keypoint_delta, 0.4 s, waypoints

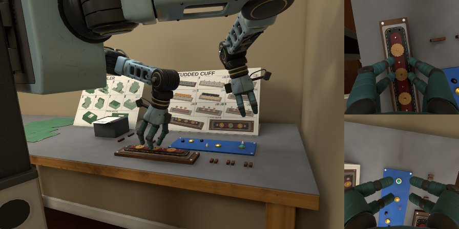R 243 173 733, 23 97 -6, -25 0 -97, 26, tips 19 -21 109, 19 21 109, -19 21 109, -19 -21 109. L -87 245 751, -29 94 19, 54 0 84, 26, tips 19 21 131, 19 -21 131, -19 -21 131, -19 21 131. Base. Camera 293, -1 20 98, 100 6 0

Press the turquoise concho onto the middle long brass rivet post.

R500500500501500504499500496t500500500i500500500m500500500r500500500 L499483502508500512493500489t500507500i500493500m500493500r500507500 B500500500
